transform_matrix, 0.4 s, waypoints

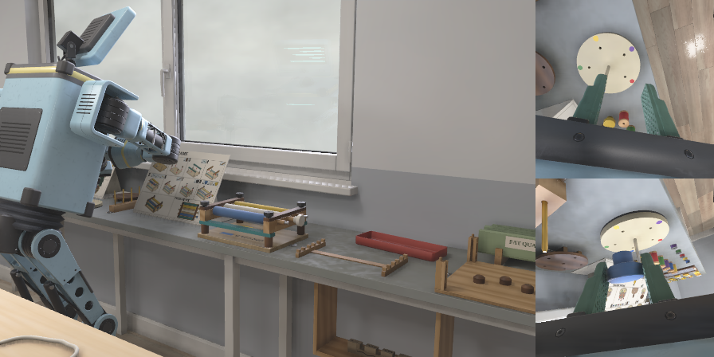R 338 244 887, 30 64 -71, -91 42 0, 38. L 334 360 978, 1 1 -100, -83 56 0, 42. Base. Camera -1070 -1654 1274, 81 57 -16, 58 -82 1
right matrix: -0.299 -0.905 0.302 0.338 -0.641 0.425 0.639 0.244 -0.707 -0.003 -0.707 0.887; gripper: 0.038
left matrix: -0.558 -0.830 0.006 0.334 -0.830 0.558 0.008 0.360 -0.010 -0.001 -1.000 0.978; gripper: 0.042
base: 0.000 0.000 0.000

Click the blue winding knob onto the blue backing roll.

right matrix: -0.299 -0.905 0.302 0.338 -0.641 0.425 0.639 0.243 -0.707 -0.003 -0.708 0.887; gripper: 0.028
base: 0.000 -0.021 0.000
